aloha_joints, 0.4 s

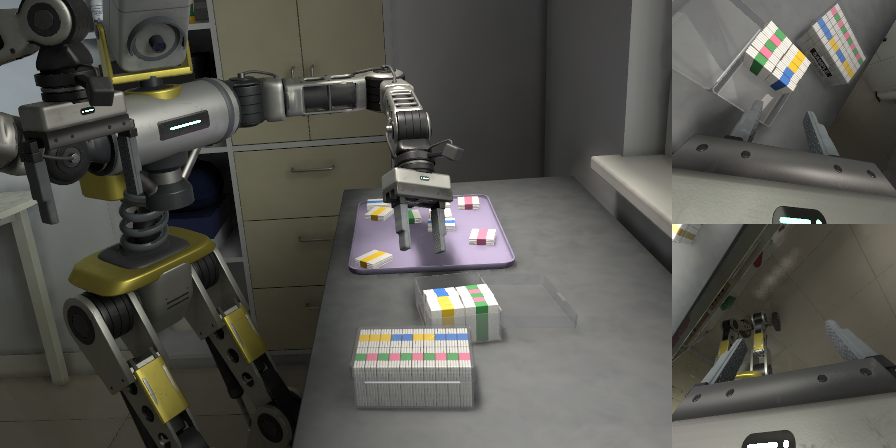R joints -6 113 33 114 -58 102 -144, 316 -342 308, 0 0 -100, 0 -100 0, 110. L joints 88 47 -95 101 -91 48 28, 518 103 117, 33 -49 -80, -49 -82 30, 57. Torso joints 366. Base. Camera 1012 -797 518, -56 76 -33, 82 57 -8
[1.543, 0.825, -1.650, 1.771, -1.581, 0.841, 0.492, 0.52, -0.107, 1.976, 0.577, 1.992, -1.004, 1.788, -2.516, 1.00, 0.366, 0.000, 0.000, 0.000]

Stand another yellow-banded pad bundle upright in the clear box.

[1.561, 0.894, -1.638, 1.815, -1.477, 0.945, 0.708, 0.52, -0.106, 1.976, 0.577, 1.992, -1.004, 1.788, -2.516, 1.00, 0.366, 0.000, 0.000, 0.000]
